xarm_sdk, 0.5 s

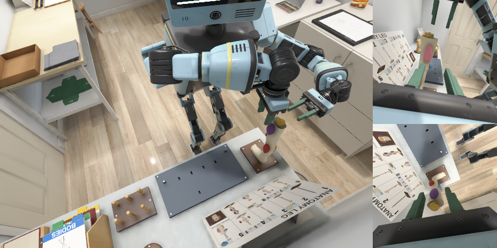R 503 -8 351, 1 0 -100, -98 22 -1, 46. L 498 166 252, 1 -100 -10, -100 -1 0, 45. Base. Camera 791 -359 907, -56 14 -82, 39 91 -11
right.set_servo_cartesian([503.1, -7.7, 351.0, -179.4, 0.2, -102.7])
right.set_gripper_position(358)
left.set_servo_cartesian([498.1, 165.7, 252.0, -177.2, -84.4, -92.4])
left.set_gripper_position(346)
base.move(0.0, 0.0, 0.0)

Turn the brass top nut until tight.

right.set_servo_cartesian([488.4, -35.4, 354.1, -179.7, 0.1, -102.9])
left.set_servo_cartesian([498.0, 166.0, 252.2, -177.0, -84.4, -92.6])
base.move(0.0, 0.1, 0.0)
